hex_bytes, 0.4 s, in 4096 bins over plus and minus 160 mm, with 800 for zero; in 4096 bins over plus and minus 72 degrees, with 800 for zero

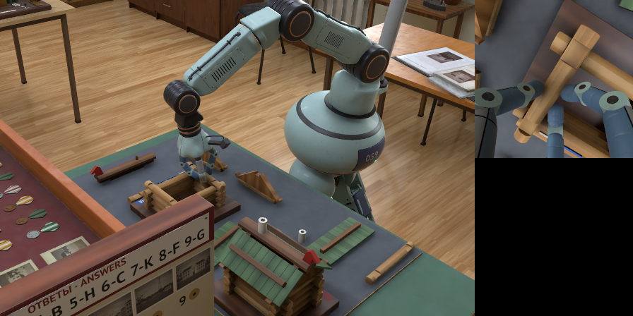R -77 868 1313, 19 98 11, -73 21 -65, 20, tips 0 -21 146, 12 10 145, -13 10 144. Base. Camera 965, 1 53 85, 100 -2 0

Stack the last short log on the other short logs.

7FE80A826800800800DEF8007A881785682F8187B182A820800800800
